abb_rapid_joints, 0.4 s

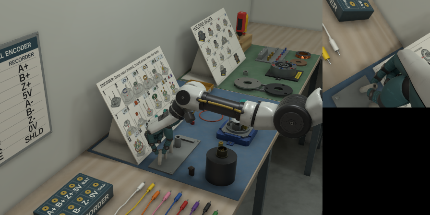R joints 45 -4 50 14 -62 -30, 659 -141 63, 0 0 -100, 88 48 0, 1, tips 15 34 124, 16 56 126, 6 44 70, -10 40 62, -21 40 56. Torso joints 453. Base. Camera 150 844 797, 40 -79 -46, -89 -46 0
MoveAbsJ [45.1,-4.0,49.9,14.4,-62.2,-29.7], vmax, fine, tool0;
g_MoveTo 0.7;
Set_thumb [14.9,34.0,124.0];
Set_index [16.2,55.8,125.7];
Set_middle [6.5,43.5,70.0];
Set_ring [-9.7,40.5,61.8];
Set_little [-20.8,39.7,55.7];
Set_torso [452.6];
Set_base [0.0,0.0,0.0];

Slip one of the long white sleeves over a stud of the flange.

MoveAbsJ [44.7,-3.7,58.3,13.7,-70.1,-27.7], vmax, fine, tool0;
g_MoveTo 0.5;
Set_thumb [15.8,41.3,121.5];
Set_index [17.4,47.9,123.2];
Set_middle [6.5,43.6,65.6];
Set_ring [-9.7,40.9,57.5];
Set_little [-20.8,39.9,53.3];
